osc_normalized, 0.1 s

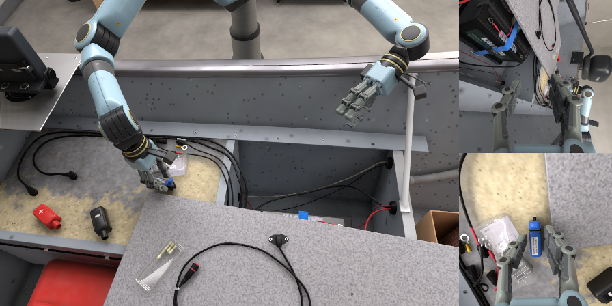R 421 -610 29, 17 9 -98, 56 -83 2, 29. L 649 -171 150, 7 -89 -46, -13 -46 88, 48. Camera 928 -654 792, -50 26 -83, 59 80 -11

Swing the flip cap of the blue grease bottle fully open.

[0.006, -0.002, 0.107, 0.000, 0.000, 0.000, 0.44, 0.000, 0.000, 0.000, 0.000, 0.000, 0.000, 0.07]
